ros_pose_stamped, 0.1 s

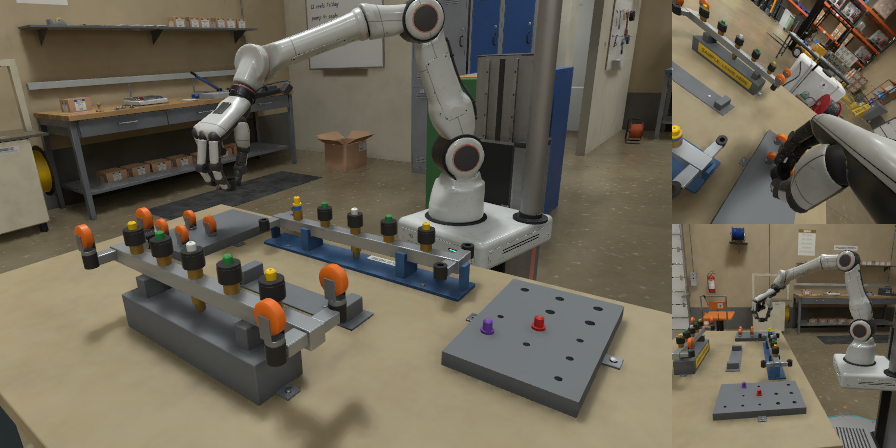R 632 -212 138, 1 -1 -100, 97 23 0, 22, tips 21 46 176, 34 89 178, 8 89 177, -14 60 80, -31 60 72. Base. Camera 1085 815 402, -56 -76 -33, -79 61 -5
pose: {position: {x: 0.6318, y: -0.2121, z: 0.1379}, orientation: {x: 0.620, y: 0.785, z: -0.003, w: 0.007}}
gripper: {position: 0.0217}
thumb: {thumb_x: 0.0208, thumb_y: 0.0460, thumb_z: 0.1760}
index: {index_x: 0.0337, index_y: 0.0890, index_z: 0.1776}
middle: {middle_x: 0.0083, middle_y: 0.0889, middle_z: 0.1772}
ring: {ring_x: -0.0140, ring_y: 0.0604, ring_z: 0.0799}
little: {little_x: -0.0311, little_y: 0.0596, little_z: 0.0724}
base: {forward: 0.0000, left: 0.0000, turn_left: 0.000}

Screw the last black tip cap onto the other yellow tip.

pose: {position: {x: 0.6183, y: -0.1797, z: 0.1434}, orientation: {x: 0.492, y: 0.871, z: 0.003, w: -0.002}}
gripper: {position: 0.0072}
thumb: {thumb_x: 0.0238, thumb_y: 0.0690, thumb_z: 0.1685}
index: {index_x: 0.0317, index_y: 0.0778, index_z: 0.1740}
middle: {middle_x: 0.0087, middle_y: 0.0775, middle_z: 0.1726}
ring: {ring_x: -0.0147, ring_y: 0.0600, ring_z: 0.0804}
little: {little_x: -0.0302, little_y: 0.0591, little_z: 0.0720}
base: {forward: -0.0001, left: -0.0002, turn_left: 0.000}
